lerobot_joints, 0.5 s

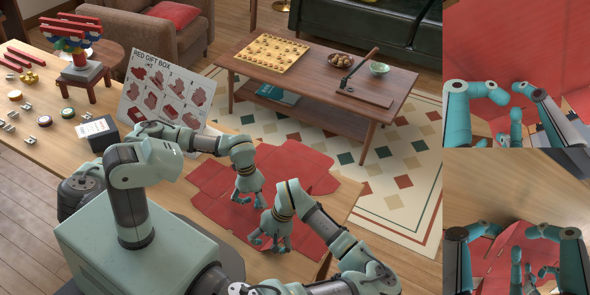R joints 65 32 -72 117 -139 111 137, 407 -69 779, -4 21 -98, 4 98 21, 38, tips 0 -33 133, 21 12 132, -21 12 133. L joints 72 26 -82 94 -130 90 46, 520 41 757, 6 -26 -96, 99 12 3, 9, tips 0 -1 145, 16 -10 108, -16 -10 108. Torso joints 263. Base. Camera -249 -412 1806, 59 46 -67, 62 -79 0
{"right_j1.pos": 64.9, "right_j2.pos": 31.6, "right_j3.pos": -72.2, "right_j4.pos": 117.1, "right_j5.pos": -139.4, "right_j6.pos": 111.1, "right_j7.pos": 136.8, "right_grip.pos": 27, "right_thumb_x.pos": 0.0, "right_thumb_y.pos": -33.1, "right_thumb_z.pos": 133.4, "right_index_x.pos": 21.2, "right_index_y.pos": 12.2, "right_index_z.pos": 132.3, "right_middle_x.pos": -21.0, "right_middle_y.pos": 11.8, "right_middle_z.pos": 132.6, "left_j1.pos": 72.4, "left_j2.pos": 25.6, "left_j3.pos": -82.1, "left_j4.pos": 93.7, "left_j5.pos": -129.7, "left_j6.pos": 90.1, "left_j7.pos": 46.4, "left_grip.pos": 7, "left_thumb_x.pos": 0.0, "left_thumb_y.pos": -0.6, "left_thumb_z.pos": 145.4, "left_index_x.pos": 16.2, "left_index_y.pos": -9.8, "left_index_z.pos": 108.1, "left_middle_x.pos": -16.1, "left_middle_y.pos": -9.6, "left_middle_z.pos": 108.5, "t1.pos": 263.1, "forward.pos": 0.0, "left.pos": 0.0, "turn_left.pos": 0.0}

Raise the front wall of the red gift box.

{"right_j1.pos": 64.8, "right_j2.pos": 31.7, "right_j3.pos": -72.0, "right_j4.pos": 116.8, "right_j5.pos": -139.1, "right_j6.pos": 110.9, "right_j7.pos": 136.5, "right_grip.pos": 0, "right_thumb_x.pos": 0.0, "right_thumb_y.pos": -15.8, "right_thumb_z.pos": 128.4, "right_index_x.pos": 8.1, "right_index_y.pos": 4.8, "right_index_z.pos": 125.6, "right_middle_x.pos": -8.1, "right_middle_y.pos": 4.3, "right_middle_z.pos": 124.9, "left_j1.pos": 71.2, "left_j2.pos": 25.1, "left_j3.pos": -82.5, "left_j4.pos": 92.8, "left_j5.pos": -130.0, "left_j6.pos": 89.3, "left_j7.pos": 46.3, "left_grip.pos": 15, "left_thumb_x.pos": 0.0, "left_thumb_y.pos": 18.3, "left_thumb_z.pos": 153.7, "left_index_x.pos": 16.2, "left_index_y.pos": -9.9, "left_index_z.pos": 108.4, "left_middle_x.pos": -16.6, "left_middle_y.pos": -9.7, "left_middle_z.pos": 108.8, "t1.pos": 262.7, "forward.pos": 0.0, "left.pos": 0.3, "turn_left.pos": 0.0}
